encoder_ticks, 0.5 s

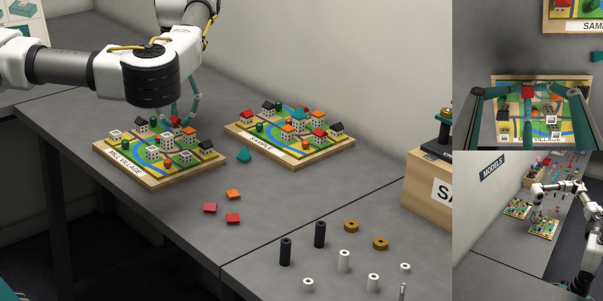R joints 99 62 -88 105 -88 94 -17, 498 -268 61, 0 0 -100, -50 -87 0, 25, tips 0 -20 199, 17 10 200, -15 9 200. Torso joints 277. Base. Camera -401 -1537 833, 56 67 -48, 77 -63 1
3173,2756,1047,3240,1051,3122,1851,25,0,-20,199,17,10,200,-15,9,200,277,0,0,2048

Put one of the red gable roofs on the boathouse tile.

3169,2759,1046,3240,1049,3117,1850,10,0,-16,198,11,6,197,-10,6,198,277,0,0,2048
